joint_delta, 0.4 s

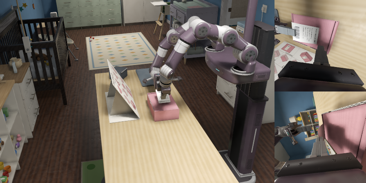R joints 10 64 43 52 -102 -82 -68, 478 -41 132, 3 98 -21, -1 -21 -98, 0. L joints 1 49 11 89 40 39 -36, 503 104 160, -1 -40 -91, 3 91 -40, 0. Torso joints 849. Base. Camera 878 1503 961, -14 -87 -47, -98 17 -4

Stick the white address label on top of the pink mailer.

R507575476450495499498499 L427503513501542464526500 B500500500
